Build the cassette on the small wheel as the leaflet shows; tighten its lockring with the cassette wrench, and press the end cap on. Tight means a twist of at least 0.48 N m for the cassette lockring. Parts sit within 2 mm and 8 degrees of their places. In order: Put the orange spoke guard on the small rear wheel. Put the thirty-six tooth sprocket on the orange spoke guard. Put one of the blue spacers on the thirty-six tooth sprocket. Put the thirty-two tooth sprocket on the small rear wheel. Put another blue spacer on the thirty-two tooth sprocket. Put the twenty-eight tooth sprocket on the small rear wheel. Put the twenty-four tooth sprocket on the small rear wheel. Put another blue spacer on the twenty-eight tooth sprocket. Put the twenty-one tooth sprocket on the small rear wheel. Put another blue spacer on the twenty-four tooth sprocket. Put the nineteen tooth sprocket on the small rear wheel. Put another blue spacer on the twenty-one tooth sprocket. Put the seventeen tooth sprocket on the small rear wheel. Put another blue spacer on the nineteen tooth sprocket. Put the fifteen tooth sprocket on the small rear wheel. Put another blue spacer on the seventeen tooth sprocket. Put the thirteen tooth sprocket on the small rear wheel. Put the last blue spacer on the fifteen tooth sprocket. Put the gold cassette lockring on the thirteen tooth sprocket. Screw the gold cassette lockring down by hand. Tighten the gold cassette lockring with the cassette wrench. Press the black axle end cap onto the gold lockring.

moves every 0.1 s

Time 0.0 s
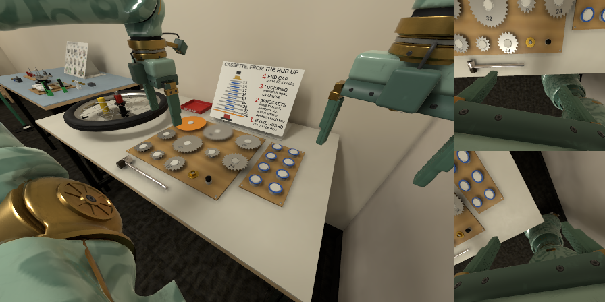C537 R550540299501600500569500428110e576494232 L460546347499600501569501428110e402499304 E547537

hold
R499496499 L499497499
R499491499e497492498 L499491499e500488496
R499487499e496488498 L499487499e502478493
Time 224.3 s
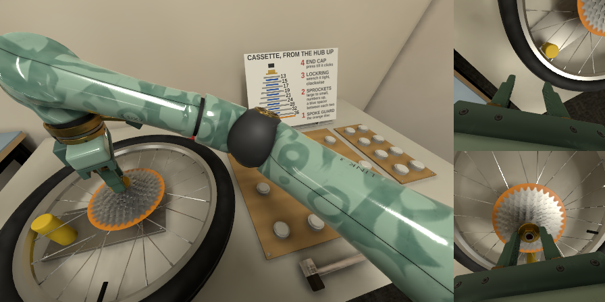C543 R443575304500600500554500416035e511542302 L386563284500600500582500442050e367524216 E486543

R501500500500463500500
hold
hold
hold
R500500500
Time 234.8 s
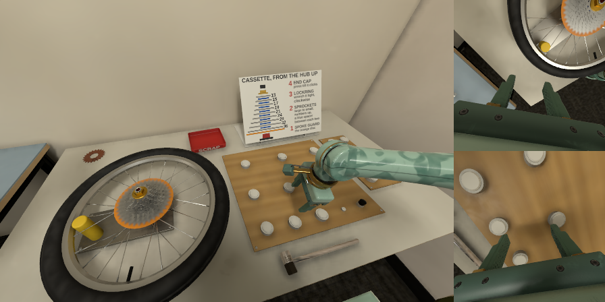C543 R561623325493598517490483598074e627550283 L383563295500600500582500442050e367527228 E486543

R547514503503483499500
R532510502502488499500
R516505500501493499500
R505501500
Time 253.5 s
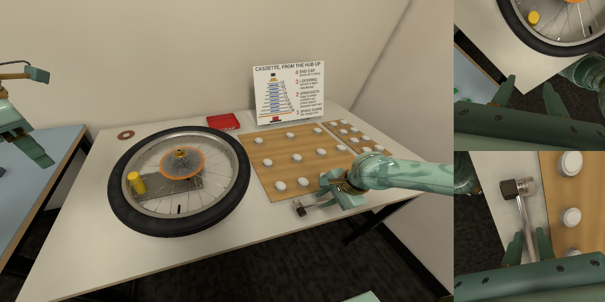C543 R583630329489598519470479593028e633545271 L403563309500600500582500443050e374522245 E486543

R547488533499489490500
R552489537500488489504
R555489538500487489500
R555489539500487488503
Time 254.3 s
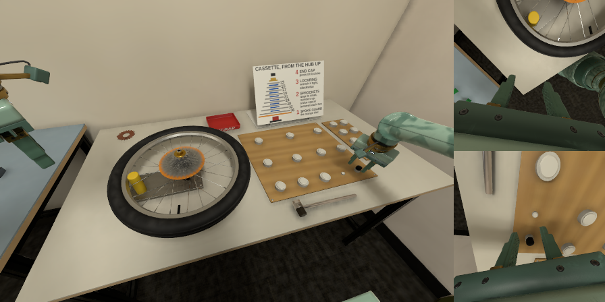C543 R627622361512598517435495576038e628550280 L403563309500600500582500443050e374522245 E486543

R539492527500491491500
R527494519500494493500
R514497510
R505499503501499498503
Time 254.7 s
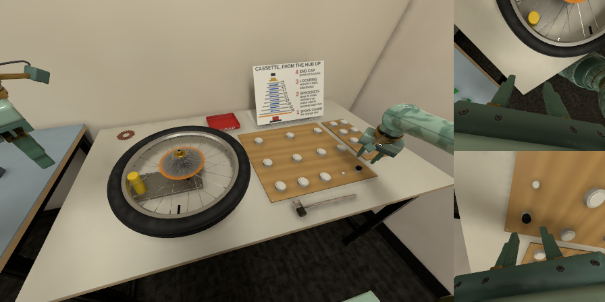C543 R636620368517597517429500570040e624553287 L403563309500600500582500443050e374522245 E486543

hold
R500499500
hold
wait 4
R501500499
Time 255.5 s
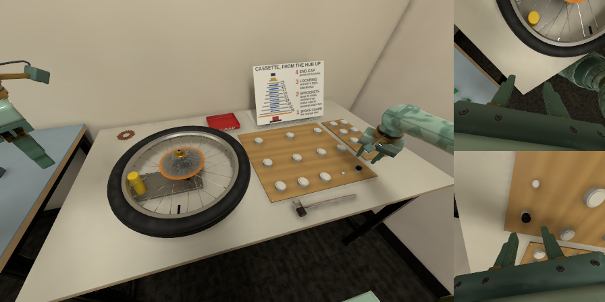C543 R636620368518597518429500570041e624553287 L403563309500600500582500443050e374522245 E486543

hold
hold
R501501499
R501511499
R501521498e498503502
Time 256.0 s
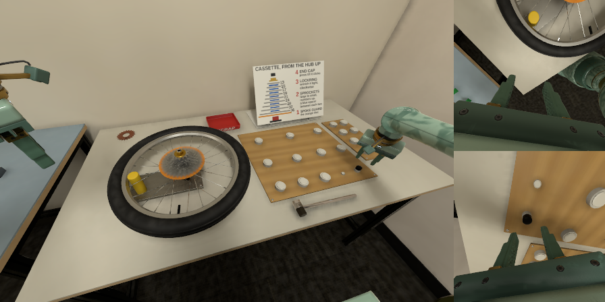C543 R637623367518597518429500570041e624553287 L403563309500600500582500443050e374522245 E486543

R501524498
R501521499
R500518499
R500515499
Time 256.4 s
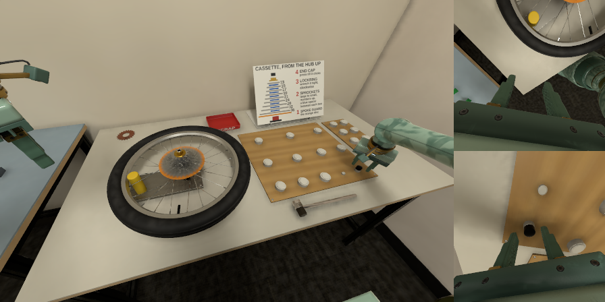C543 R637631367518597518429500570041e622556288 L403563309500600500582500443050e374522245 E486543

R500508499
hold
hold
hold
R500500500500500500469
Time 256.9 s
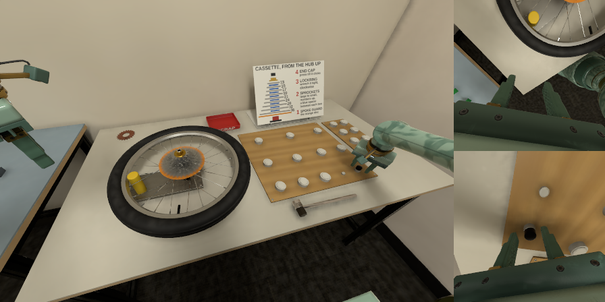C543 R637633367518597518429500570041e622557288 L403563309500600500582500443050e374522245 E486543

hold
hold
hold
R500495499
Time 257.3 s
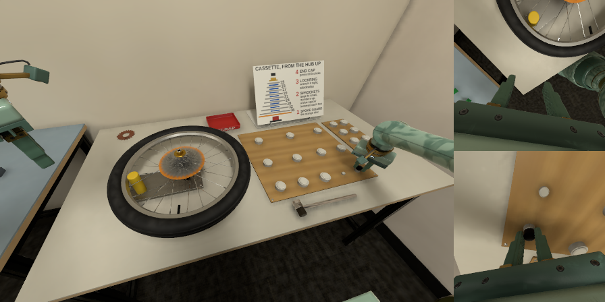C543 R637633367518597518429500570020e622557289 L403563309500600500582500443050e374522245 E486543

R500488499
R500478499
R500468500
R501464500
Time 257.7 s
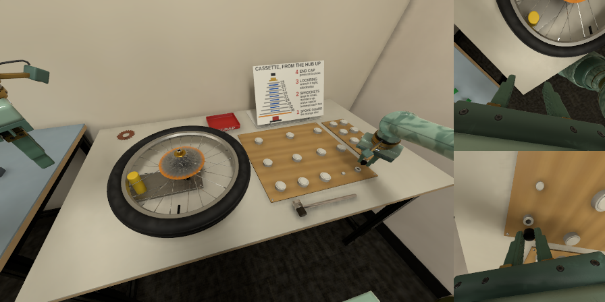C543 R637623367518597518429500570020e624553287 L403563309500600500582500443050e374522245 E486543

R501468499
R500478499
hold
R500498500
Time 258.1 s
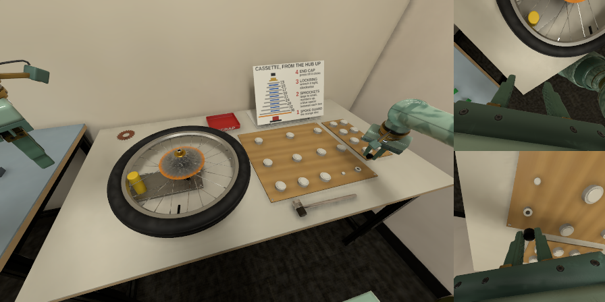C543 R637615367518597518429500570020e625550285 L403563309500600500582500443050e374522245 E486543

hold
hold
R485496499501497500500
R467492498501493500500
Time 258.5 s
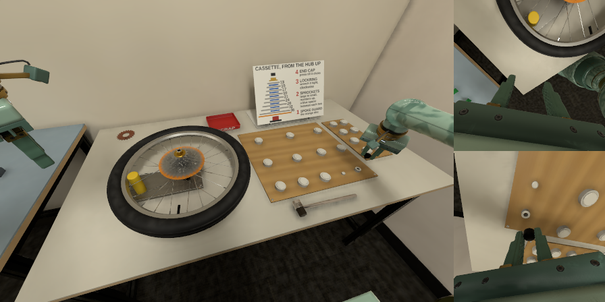C543 R635615367518597519428500569020e625550285 L403563309500600500582500443050e374522245 E486543

R450488497500489499500
R439486497499486500500
R433485497499485500500
R431484497500485501500
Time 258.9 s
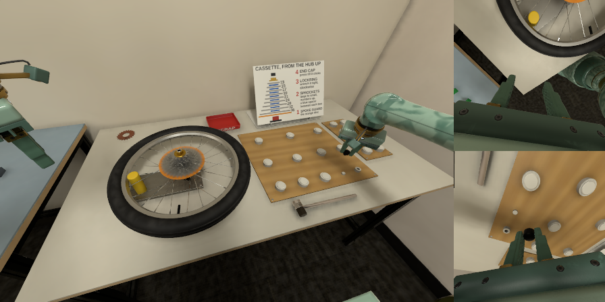C543 R608609365514596522415501553020e626549285 L403563309500600500582500443050e374522245 E486543

R430485496500484501500
R430485496499484500500e487501519
R430485496499484500500
R430484496500485500500
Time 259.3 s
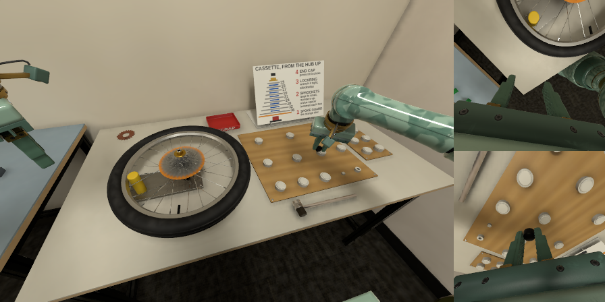C543 R579603364509596525405501532020e620550292 L403563309500600500582500443050e374522245 E486543

R431485496500485501500
R431486496500484501500
R431487496500484500500
R431488496500485500500
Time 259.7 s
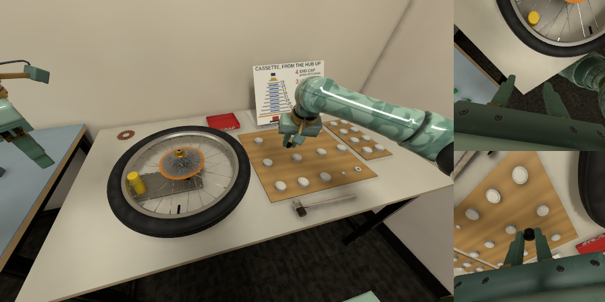C543 R550597362503596526400501510020e609552304 L403563309500600500582500443050e374522245 E486543

R430489496500485500500
R430490496500484500500
R431490495500484501500
R431491495500484501500
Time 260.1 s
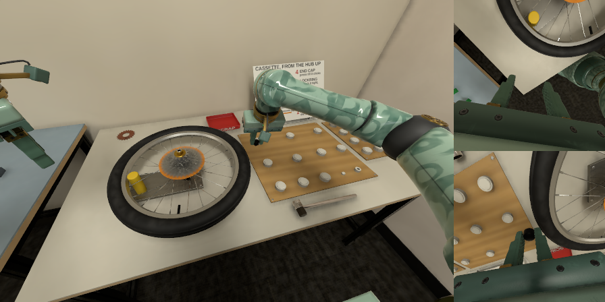C543 R525594360498597526400501490020e590552315 L403563309500600500582500443050e374522245 E486543

R431492496500484501500
R430493496500484500500
R430494495501485501500
R430494495501485501500
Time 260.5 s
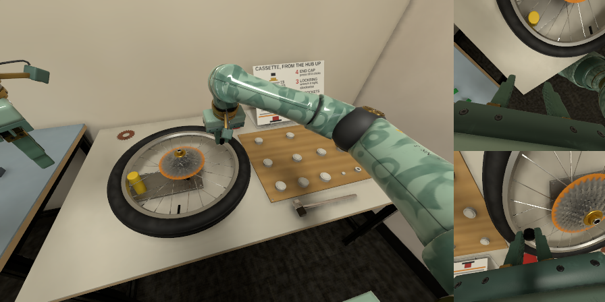C543 R492591358492597524406501465020e566551321 L403563309500600500582500443050e374522245 E486543

R430494495501484501500
R432494496501484501500
R439497496501486501500
R450501497501488501500
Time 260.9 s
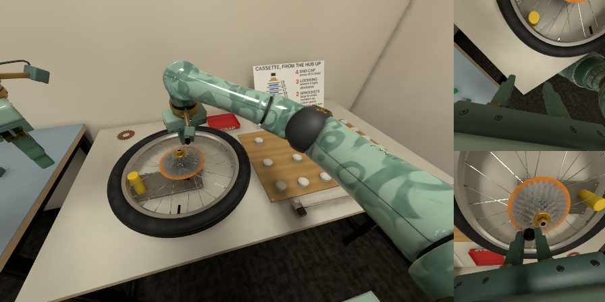C543 R465589356487597521416501446020e541550319 L403563309500600500582500443050e375522245 E486543

R469509498501493501500
R486515500
R497512501
hold
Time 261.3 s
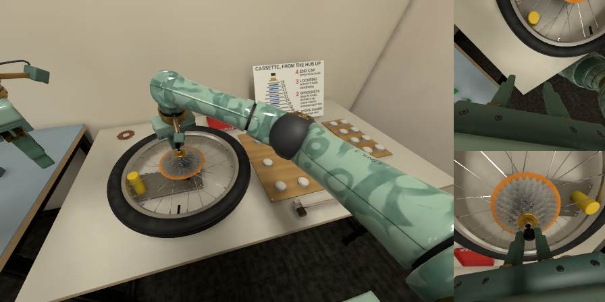C543 R458593355485597521418500443020e532552317 L403563309500600500582500443050e374522245 E486543

hold
hold
R501501499
R502502498
R502503498
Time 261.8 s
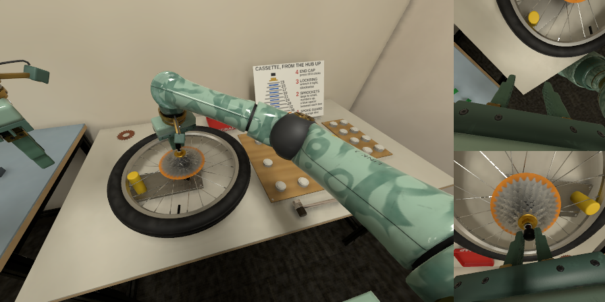C543 R459594355485597522418500443020e533552317 L403563309500600500582500443050e374522245 E486543

R501504499
R501505500
R501505500
R501505500
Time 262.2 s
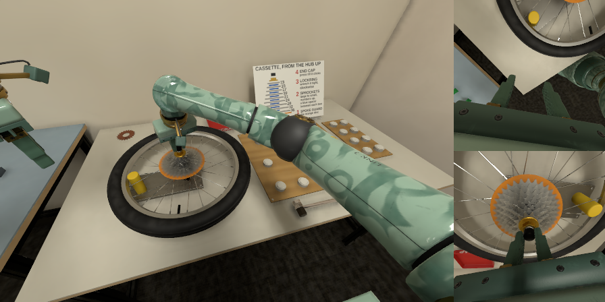C543 R459596355485597521418500443020e534554317 L403563309500600500582500443050e374522245 E486543

R500505499
R500506499
R500507499
R500508500
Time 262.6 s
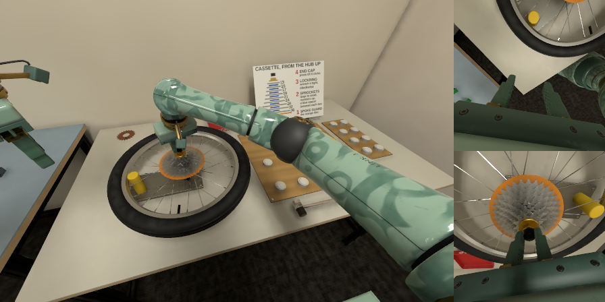C543 R459597355485596522418501443019e533555317 L403563309500600500582500443050e374522245 E486543

R500509499
hold
R500500500
hold
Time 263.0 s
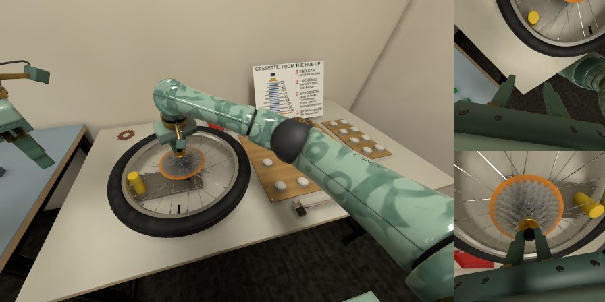C543 R459597355485596522418501443019e533555317 L403563309500600500582500443050e374522245 E486543

hold
hold
hold
hold
R501499499
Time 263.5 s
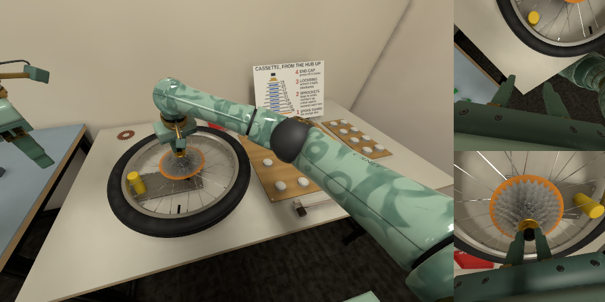C543 R459597355486597522418501443019e533554317 L403563309500600500582500443050e374522245 E486543

R501497499
hold
hold
R500497499
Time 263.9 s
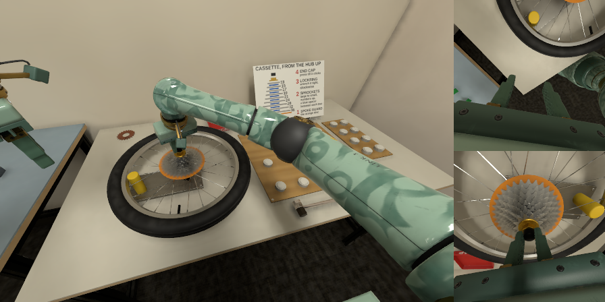C543 R459597355486597522418501443019e534554317 L403563309500600500582500443050e374522245 E486543

hold
hold
R500498499500499501517
R500497499
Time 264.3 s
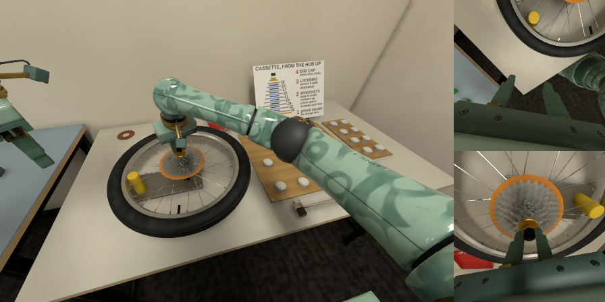C543 R459597355485596522419500442035e533554317 L403563309500600500582500443050e374522245 E486543

R501487499
R502476499
R509464495
R517458489
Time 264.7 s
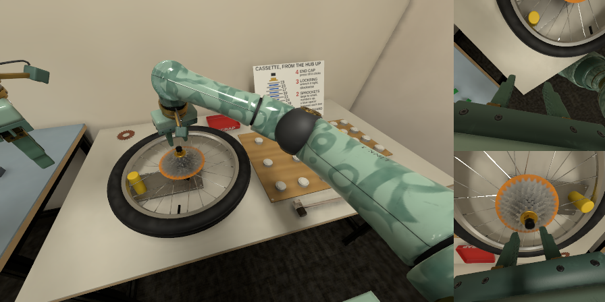C543 R461586354485596522419500442036e535550318 L403563309500600500582500443050e375522245 E486543

R527460484
R532467481
R529477483499500499500
R521484488
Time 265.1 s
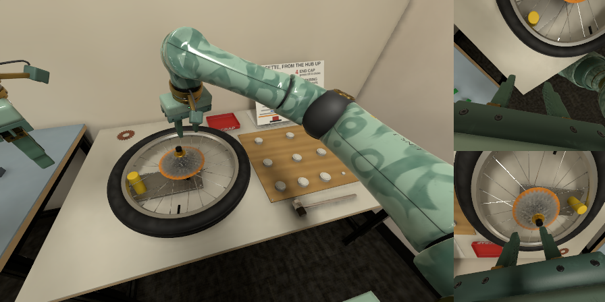C543 R472574347484596522419500442036e547543321 L403563309500600500582500443050e374522245 E486543

R511492493
hold
hold
hold
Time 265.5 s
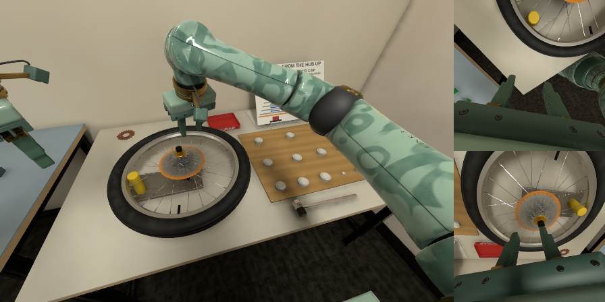C543 R474572346485597521418500442036e550541322 L403563309500600500582500443050e374522245 E486543

hold
hold
hold
hold
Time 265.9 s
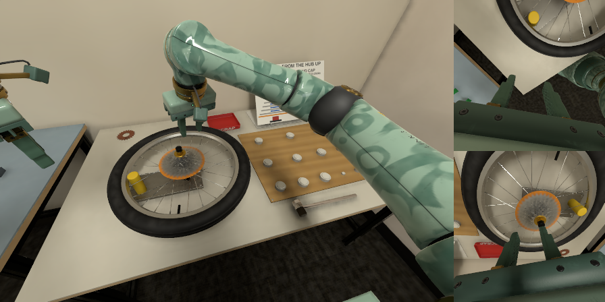C543 R474572346485597521418500442036e550541322 L403563309500600500582500443050e374522245 E486543

hold
hold
hold
hold
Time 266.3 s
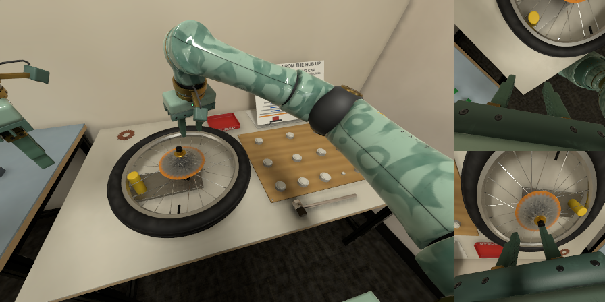C543 R474572346485597521418500442036e550541322 L403563309500600500582500443050e374522245 E486543

done
